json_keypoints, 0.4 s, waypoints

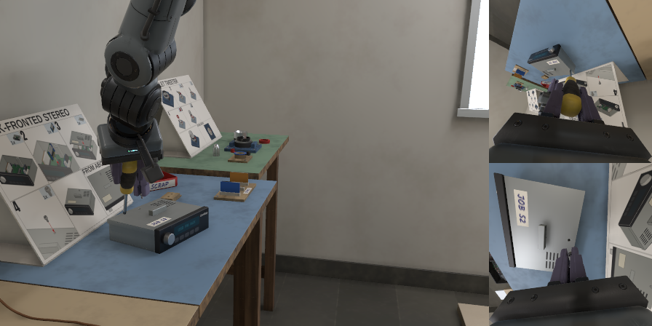R 359 -10 911, 0 0 -100, 99 -14 0, 8. L 318 272 1027, 22 -66 -71, 92 39 -8, 30. Base. Camera 89 1158 1262, 2 -97 -23, -100 -3 1
{"right": {"points": [359.2, -9.4, 1031.0, 345.2, -7.6, 911.0, 372.4, -11.6, 910.9]}, "left": {"points": [290.9, 351.7, 1112.9, 340.5, 281.8, 1025.3, 294.9, 262.2, 1029.2]}, "base": [0.0, 0.0, 0.000]}

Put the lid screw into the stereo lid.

{"right": {"points": [360.9, 7.5, 1018.1, 350.9, 8.7, 898.2, 370.8, 5.8, 898.1]}, "left": {"points": [290.6, 351.7, 1112.6, 326.8, 275.8, 1026.3, 308.2, 267.8, 1027.9]}, "base": [0.1, -0.1, 0.000]}
